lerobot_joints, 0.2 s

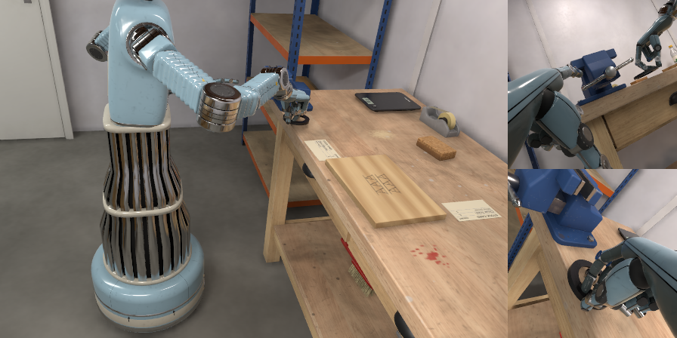R joints 44 76 -43 122 66 -42 18, 508 -137 914, 0 0 -100, 75 67 0, 4, tips 16 77 126, 25 99 127, 6 97 128, -10 65 58, -22 63 51. L joints -39 46 -10 126 7 22 34, 316 178 842, 48 -48 -73, -74 24 -64, 92, tips 16 -23 126, 29 -200 92, 6 -63 69, -9 -58 62, -21 -57 57. Torso joints 356. Camera 57 -1356 1507, 23 82 -53, 97 -22 7
{"right_j1.pos": 44.1, "right_j2.pos": 75.6, "right_j3.pos": -42.7, "right_j4.pos": 122.2, "right_j5.pos": 65.9, "right_j6.pos": -42.4, "right_j7.pos": 17.7, "right_grip.pos": 4, "right_thumb_x.pos": 16.1, "right_thumb_y.pos": 77.0, "right_thumb_z.pos": 126.3, "right_index_x.pos": 25.0, "right_index_y.pos": 98.6, "right_index_z.pos": 127.1, "right_middle_x.pos": 6.3, "right_middle_y.pos": 97.0, "right_middle_z.pos": 127.6, "right_ring_x.pos": -9.5, "right_ring_y.pos": 64.7, "right_ring_z.pos": 57.7, "right_little_x.pos": -21.9, "right_little_y.pos": 62.5, "right_little_z.pos": 51.0, "left_j1.pos": -38.8, "left_j2.pos": 46.1, "left_j3.pos": -10.0, "left_j4.pos": 125.9, "left_j5.pos": 7.0, "left_j6.pos": 22.0, "left_j7.pos": 34.3, "left_grip.pos": 85, "left_thumb_x.pos": 16.1, "left_thumb_y.pos": -22.9, "left_thumb_z.pos": 126.4, "left_index_x.pos": 29.0, "left_index_y.pos": -200.5, "left_index_z.pos": 92.5, "left_middle_x.pos": 5.6, "left_middle_y.pos": -62.7, "left_middle_z.pos": 68.9, "left_ring_x.pos": -9.1, "left_ring_y.pos": -58.5, "left_ring_z.pos": 62.3, "left_little_x.pos": -20.7, "left_little_y.pos": -57.5, "left_little_z.pos": 56.8, "t1.pos": 356.2}

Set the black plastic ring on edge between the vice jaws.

{"right_j1.pos": 43.5, "right_j2.pos": 75.7, "right_j3.pos": -42.6, "right_j4.pos": 122.3, "right_j5.pos": 65.4, "right_j6.pos": -41.7, "right_j7.pos": 17.8, "right_grip.pos": 0, "right_thumb_x.pos": 16.3, "right_thumb_y.pos": 81.4, "right_thumb_z.pos": 124.8, "right_index_x.pos": 25.3, "right_index_y.pos": 96.7, "right_index_z.pos": 127.0, "right_middle_x.pos": 6.8, "right_middle_y.pos": 93.8, "right_middle_z.pos": 126.4, "right_ring_x.pos": -9.7, "right_ring_y.pos": 65.1, "right_ring_z.pos": 57.6, "right_little_x.pos": -21.2, "right_little_y.pos": 62.5, "right_little_z.pos": 50.8, "left_j1.pos": -38.8, "left_j2.pos": 46.1, "left_j3.pos": -10.0, "left_j4.pos": 125.9, "left_j5.pos": 7.0, "left_j6.pos": 22.0, "left_j7.pos": 34.3, "left_grip.pos": 86, "left_thumb_x.pos": 16.1, "left_thumb_y.pos": -22.8, "left_thumb_z.pos": 126.3, "left_index_x.pos": 29.5, "left_index_y.pos": -201.3, "left_index_z.pos": 92.2, "left_middle_x.pos": 5.6, "left_middle_y.pos": -62.7, "left_middle_z.pos": 68.9, "left_ring_x.pos": -9.4, "left_ring_y.pos": -57.5, "left_ring_z.pos": 63.7, "left_little_x.pos": -19.3, "left_little_y.pos": -58.4, "left_little_z.pos": 56.4, "t1.pos": 356.2}
